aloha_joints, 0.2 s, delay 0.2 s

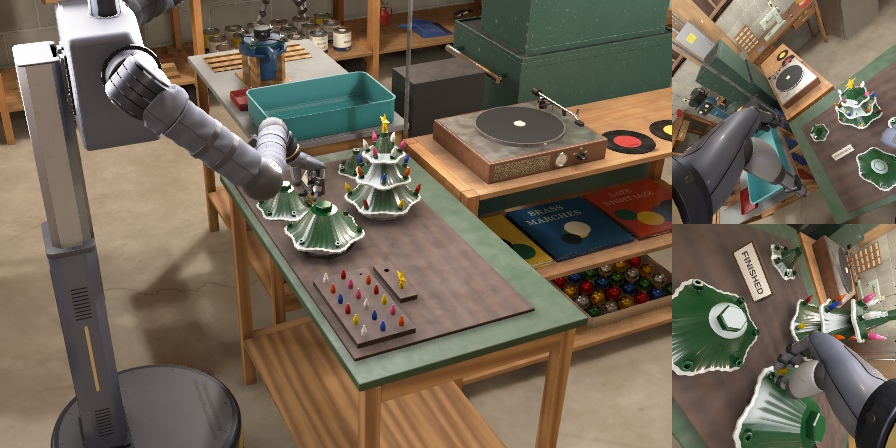R joints 45 12 -79 86 14 -78 43, 505 6 891, 2 -33 -94, 89 43 -14, 4, tips 15 37 124, 24 55 125, 6 57 125, -10 43 57, -22 41 51. L joints 83 54 -52 115 68 -100 51, 520 241 1308, 0 0 -100, -100 0 0, 96, tips 15 12 123, 21 -106 124, 4 -106 125, -13 -107 122, -28 -104 102. Torso joints 854. Base. Camera -143 -1928 2037, 30 80 -52, 94 -35 -1
[1.445, 0.937, -0.903, 2.008, 1.182, -1.748, 0.886, 1.00, 0.015, 0.012, 0.123, 0.021, -0.106, 0.124, 0.004, -0.106, 0.125, -0.013, -0.107, 0.122, -0.028, -0.104, 0.102, 0.779, 0.209, -1.378, 1.508, 0.236, -1.355, 0.747, 0.04, 0.015, 0.037, 0.124, 0.024, 0.055, 0.125, 0.006, 0.057, 0.125, -0.010, 0.043, 0.057, -0.022, 0.041, 0.051, 0.854, 0.000, 0.000, 0.000]

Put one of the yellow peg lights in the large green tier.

[1.445, 0.936, -0.904, 2.008, 1.182, -1.749, 0.887, 1.00, 0.015, 0.012, 0.123, 0.021, -0.106, 0.124, 0.004, -0.106, 0.125, -0.013, -0.107, 0.122, -0.028, -0.104, 0.102, 0.775, 0.215, -1.377, 1.511, 0.233, -1.347, 0.750, 0.00, 0.015, 0.043, 0.122, 0.023, 0.051, 0.124, 0.006, 0.053, 0.123, -0.010, 0.043, 0.056, -0.021, 0.042, 0.052, 0.854, 0.000, 0.000, 0.000]
